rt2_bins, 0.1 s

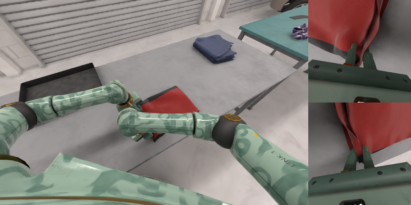R 341 87 833, 28 -24 -93, 67 -64 37, 17. L 440 183 832, 25 -27 -93, -67 65 -37, 18. Base. Head 14 54. Camera 132 18 1379, 57 14 -81, 25 -97 0

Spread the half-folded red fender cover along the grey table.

0 124 131 128 136 133 128 216 125 133 128 134 135 128 213 128 128 128 128 128
